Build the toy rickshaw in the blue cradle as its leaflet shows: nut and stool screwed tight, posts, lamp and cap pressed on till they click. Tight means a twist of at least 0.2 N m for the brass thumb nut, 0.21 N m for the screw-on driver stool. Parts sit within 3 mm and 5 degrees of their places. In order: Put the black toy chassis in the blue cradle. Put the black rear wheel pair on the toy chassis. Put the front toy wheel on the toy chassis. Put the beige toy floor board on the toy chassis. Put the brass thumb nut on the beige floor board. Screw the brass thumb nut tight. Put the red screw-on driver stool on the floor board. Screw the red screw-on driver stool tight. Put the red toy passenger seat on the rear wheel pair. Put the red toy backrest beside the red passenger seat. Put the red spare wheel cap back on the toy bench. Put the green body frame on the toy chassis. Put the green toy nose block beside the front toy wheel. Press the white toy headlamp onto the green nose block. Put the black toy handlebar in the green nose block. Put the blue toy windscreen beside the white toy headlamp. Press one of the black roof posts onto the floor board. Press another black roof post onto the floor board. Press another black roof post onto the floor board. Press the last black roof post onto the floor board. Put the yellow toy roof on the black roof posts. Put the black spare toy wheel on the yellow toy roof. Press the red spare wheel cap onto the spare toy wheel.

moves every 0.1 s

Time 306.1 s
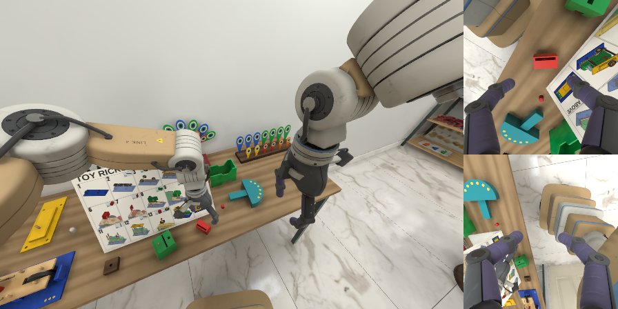C541 R529578295500600500518500402050t500467646i500533647e583493289 L474631318500600500415500552074t500546646i500455647e432535295 E493541

hold
hold
hold
L498504499
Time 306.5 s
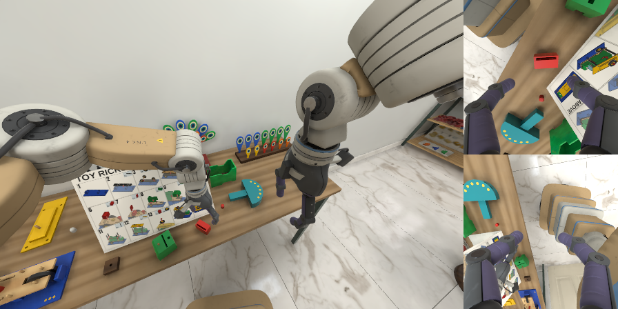C541 R529578295499600500518500402050t500467646i500533647e583493289 L474631318500600500415500552074t500546646i500455647e432535295 E493541

L496510500
L494518501500499500500
L493523502
L493522501500499500500
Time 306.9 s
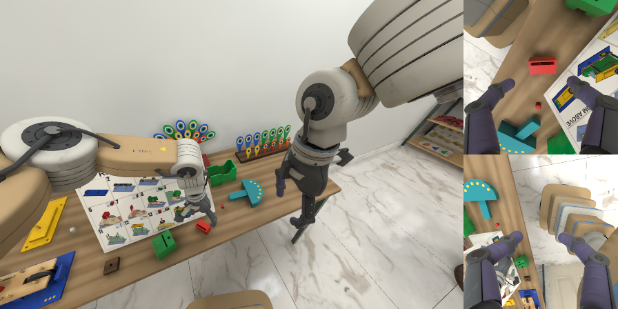C541 R529578295499600500518500402050t500467646i500533647e583493289 L472640319500600500414500551074t500546646i500455647e432540295 E493541

L495515501
L497507500
L499501499
hold
hold
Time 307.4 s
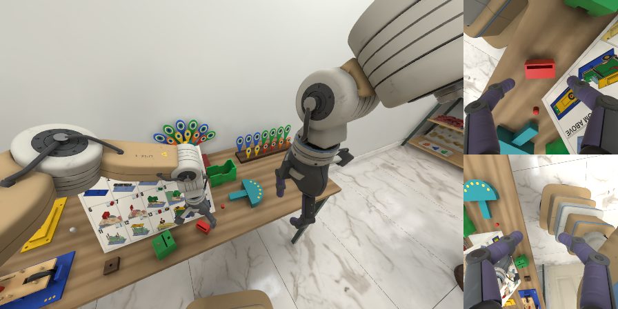C541 R529578295499600500518500402050t500467646i500533647e583493289 L471643319500600500414500551074t500546646i500455647e432543295 E493541

hold
hold
hold
L500498499
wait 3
L499504498
L499509497
L499515497
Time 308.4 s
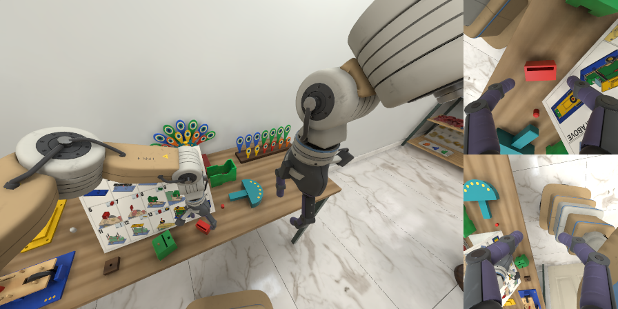C541 R529578295499600500518500402050t500467646i500533647e583493289 L471645319500600500414500551074t500546646i500455647e432545295 E493541

L499518497501499500500
L499517497
L499514498
L499510499
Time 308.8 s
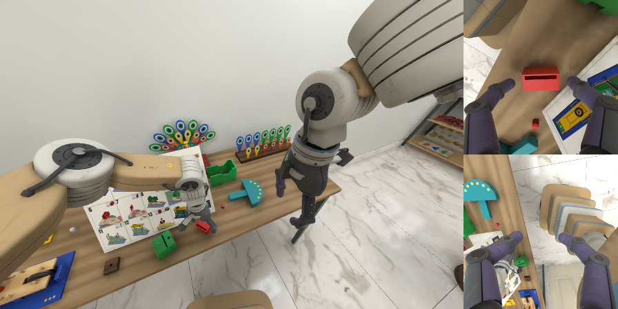C541 R529578295499600500518500402050t500467646i500533647e583493289 L471653318500600500414500550074t500546646i500455647e434550295 E493541

L499506499
hold
hold
hold
L499499499t500496500i500505500
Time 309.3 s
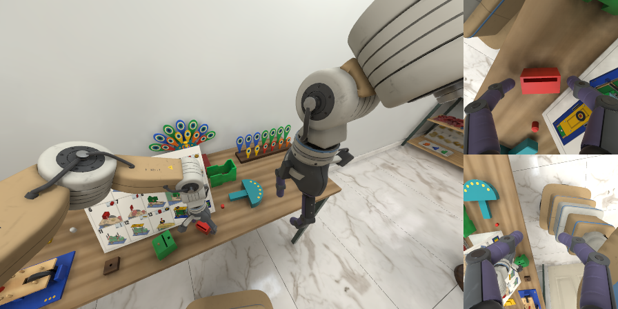C541 R529578295499600500518500402050t500467646i500533647e583493289 L471654318500600500414500550074t500546646i500455647e434551294 E493541

hold
Lt500496500i500505500
L500499498t500496500i500505500
Lt500496500i500505500
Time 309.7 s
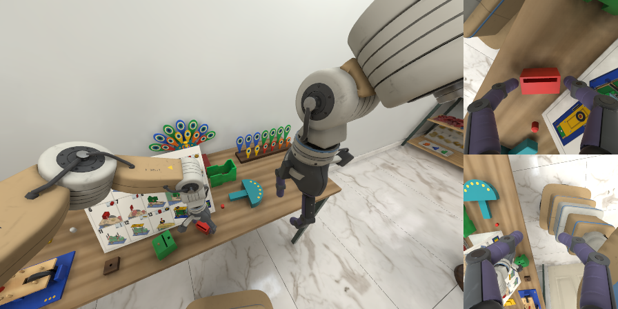C541 R529578295499600500518500402050t500467646i500533647e583493289 L471654318500600500414500550063t500540646i500461647e434552294 E493541

Lt500495500i500505500
Lt500495500i500505500
Lt500495500i500505500
Lt500495500i500505500
Lt500494500i500505500
